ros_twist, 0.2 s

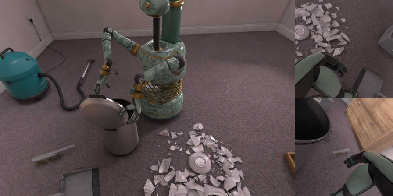R 418 -181 362, 0 0 -100, 100 0 0, 81, tips 13 -10 103, 18 89 104, 3 90 105. L 549 238 497, 80 -32 -50, 22 -62 75, 40, tips 13 -13 104, 18 -65 105, 3 -66 106. Camera 825 677 1089, -52 -53 -68, -69 72 -3

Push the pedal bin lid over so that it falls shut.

right_twist: {linear: {x: 0.000, y: 0.000, z: 0.000}, angular: {x: 0.00, y: 0.00, z: 0.00}}
right_gripper: {position: 0.081}
right_thumb: {thumb_x: 0.000, thumb_y: 0.000, thumb_z: 0.000}
right_index: {index_x: 0.000, index_y: 0.000, index_z: 0.000}
right_middle: {middle_x: 0.000, middle_y: 0.000, middle_z: 0.000}
left_twist: {linear: {x: -0.069, y: -0.063, z: 0.004}, angular: {x: 0.00, y: 0.00, z: 0.00}}
left_gripper: {position: 0.040}
left_thumb: {thumb_x: 0.000, thumb_y: 0.000, thumb_z: 0.000}
left_index: {index_x: 0.000, index_y: 0.000, index_z: 0.000}
left_middle: {middle_x: 0.000, middle_y: 0.000, middle_z: 0.000}
